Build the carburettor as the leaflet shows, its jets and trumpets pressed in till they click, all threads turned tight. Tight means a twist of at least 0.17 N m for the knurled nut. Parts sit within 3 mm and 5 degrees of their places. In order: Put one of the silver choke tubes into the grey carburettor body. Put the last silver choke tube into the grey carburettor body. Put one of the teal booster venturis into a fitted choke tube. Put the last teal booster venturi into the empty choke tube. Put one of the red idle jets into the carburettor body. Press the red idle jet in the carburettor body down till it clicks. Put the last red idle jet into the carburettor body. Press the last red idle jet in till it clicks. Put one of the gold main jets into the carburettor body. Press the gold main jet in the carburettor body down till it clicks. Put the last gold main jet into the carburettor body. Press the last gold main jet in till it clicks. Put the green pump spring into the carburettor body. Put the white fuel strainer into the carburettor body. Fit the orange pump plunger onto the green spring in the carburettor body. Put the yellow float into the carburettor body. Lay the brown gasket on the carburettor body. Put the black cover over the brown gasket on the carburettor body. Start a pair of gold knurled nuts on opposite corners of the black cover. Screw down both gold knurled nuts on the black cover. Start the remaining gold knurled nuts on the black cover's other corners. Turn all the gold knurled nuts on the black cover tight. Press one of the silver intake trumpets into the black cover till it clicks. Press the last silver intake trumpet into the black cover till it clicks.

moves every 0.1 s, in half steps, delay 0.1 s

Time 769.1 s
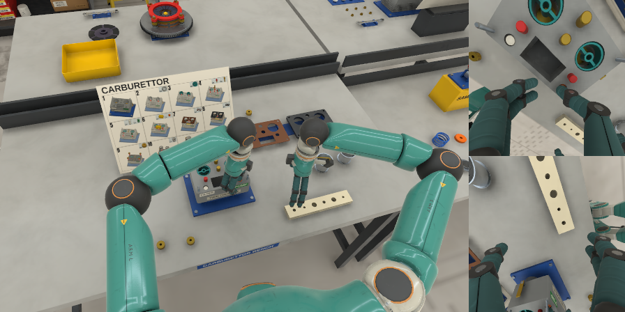C553 R559706383500600499495499400126t500428645i512571646m488571647e629646359 L514702380500600501552499585028t500523646i512478647m488478647e453651335

L512486519
L511490517
L507494512
L503498507
hold
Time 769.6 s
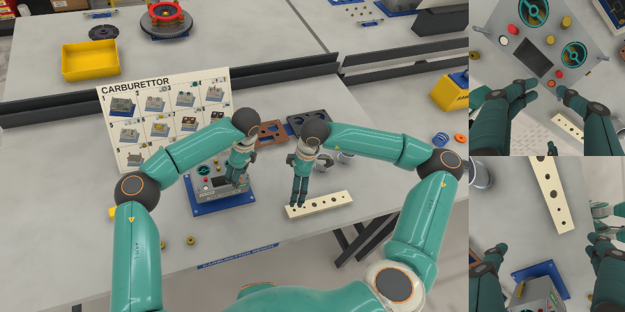C553 R559705383500600499495499400126t500428645i512571646m488571647e629646359 L516699384500600500553500585029t500524646i512478647m488478647e458649336

hold
hold
hold
L487476495500508500500t500504500i500495500m500495500
L468454489500520500500t500506500i500493500m500493500
L437460483500546500500
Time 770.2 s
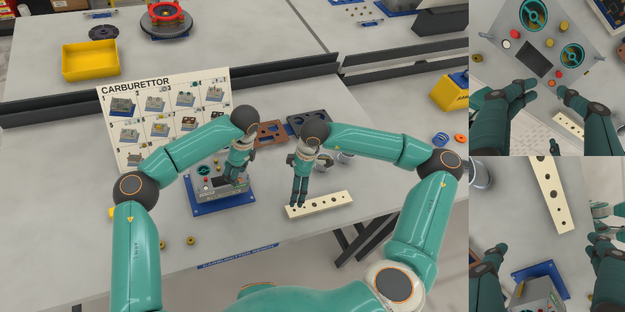C553 R559706383500600499495499400126t500428645i512571646m488571647e629646359 L514695383500600501556499583033t500526646i512476647m488476647e457648336

L411480473497572499500
L406494471497584499500
L411500473500590500500
L421502476500592500500
L426506476498592501500
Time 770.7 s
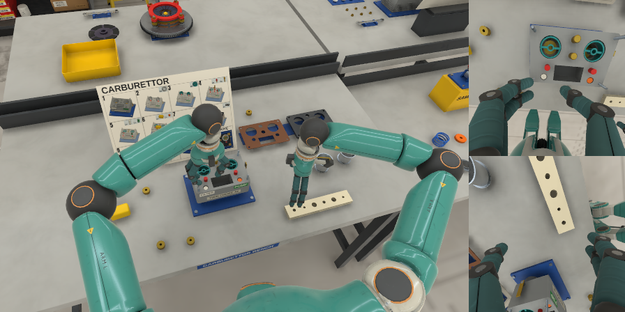C553 R559705383500600499495499400126t500428645i512571646m488571647e629646359 L491691377501600501597499525041t500530646i512471647m488471647e437647329

L426508478498590501500
L426510478498590501500
L426510478498592501500
L424514477498592501500
L418518475498592501500
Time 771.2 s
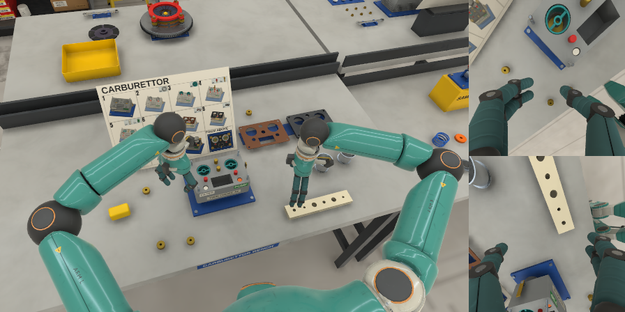C553 R559705383500600499495499400126t500428645i512571646m488571647e629646359 L470693371500600500581500442041t500530646i512471647m488471647e421650318

L413522473498590501500
L402532471499584498500
L397542469499572498500
L409550472498554501500
L431554479498538501500
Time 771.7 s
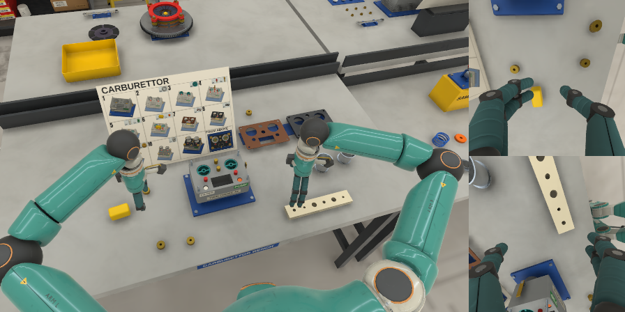C553 R559705383500600499495499400126t500428645i512571646m488571647e629646359 L444702363500600500519500402041t500530646i512471647m488471647e406654302

L460550486500522500500
L481538495500510500500
L493520499
hold
L500500500501500502500
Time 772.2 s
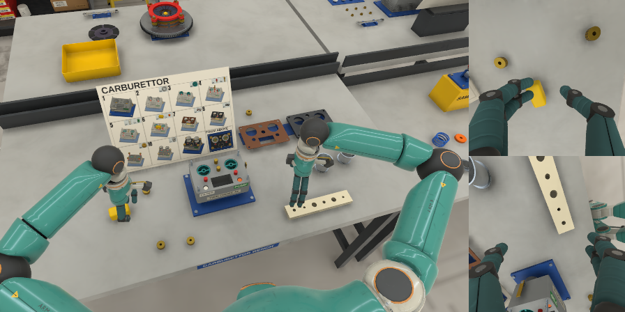C553 R559705383500600499495499400126t500428645i512571646m488571647e629646359 L436712361500600500504500400041t500530646i512471647m488471647e401658294

hold
hold
hold
B503497505
B508491513
B515484522
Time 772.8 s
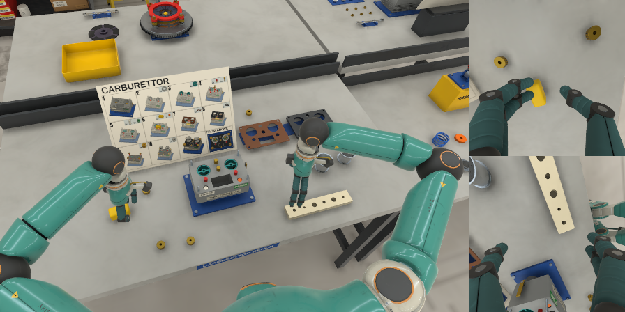C553 R558705384500600500496500400126t500428645i512571646m488571647e628646362 L435712361500600500505500400041t500530646i512471647m488471647e402658294

B520478529
B525474536
B528471541
B531469545
B532468546
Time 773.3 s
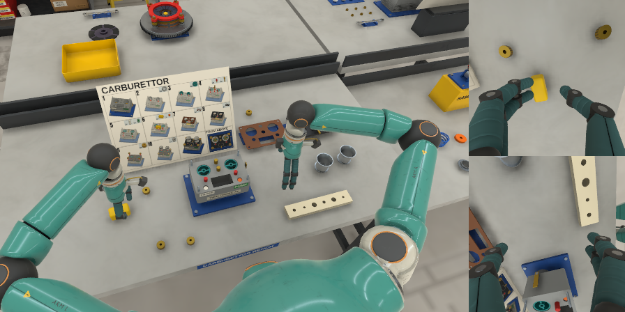C553 R551705400500600499507499400126t500428645i512571646m488571647e624646385 L432712363500600500517500401041t500530646i512471647m488471647e406658293

B531468545
B529470543
B527472540
L499500498 B523476534
B518481526
